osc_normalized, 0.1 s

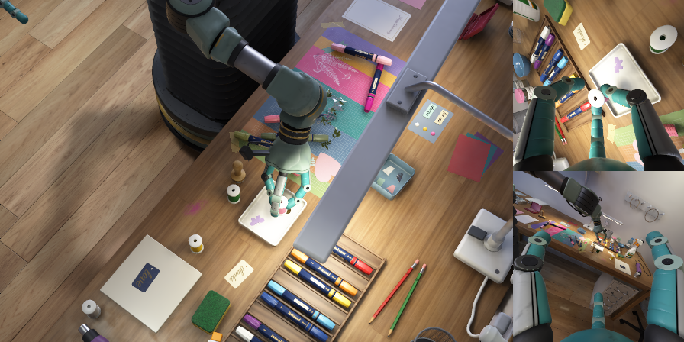R 540 -89 295, -13 99 -7, 99 12 -9, 142, tips 0 -82 147, 71 41 147, -71 41 147. L 554 562 78, 54 19 -82, -11 -95 -29, 26, tips 0 11 147, 28 -16 147, -15 -12 145. Camera 1007 834 1251, -37 -27 -89, -58 81 0

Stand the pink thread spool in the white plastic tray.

[0.000, 0.000, 0.000, 0.000, 0.000, 0.000, -1.00, 0.000, 0.000, 0.000, 0.000, 0.000, 0.000, 0.000, 0.000, 0.000, 0.000, -0.002, -0.026, -0.002, -0.006, 0.007, 0.85, 0.000, 0.000, 0.000, 0.000, 0.000, 0.000, 0.000, 0.000, 0.000]
